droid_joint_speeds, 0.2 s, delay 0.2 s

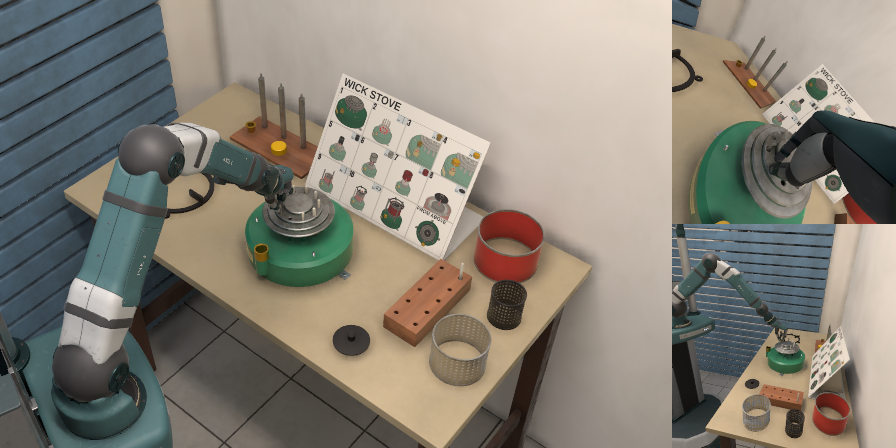R joints -33 36 102 2 0, 572 355 164, 5 3 -100, 83 55 6, 0, tips 15 36 124, 16 54 126, 7 45 63. Torso joints 667. Base. Camera -6 -870 1427, 36 61 -70, 86 -51 0

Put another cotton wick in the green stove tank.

[0.00, 0.00, 0.00, 0.00, 0.00, 0.93, -0.001, -0.028, 0.000, -0.005, 0.033, -0.002, 0.000, 0.000, 0.005, 0.000, 0.000, 0.000, 0.00]
